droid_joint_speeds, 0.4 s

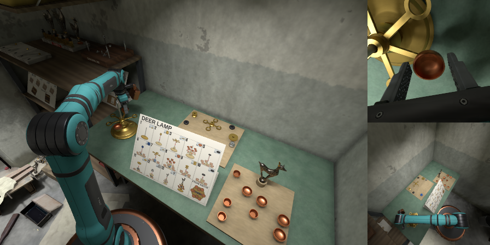R joints -16 7 99 0 74 60, 693 182 108, 0 0 -100, 69 72 -1, 56. Camera -76 -372 805, 72 16 -67, 24 -97 2

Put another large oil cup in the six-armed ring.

[0.14, -0.08, -0.06, 0.00, 0.13, -0.14, 0.49]
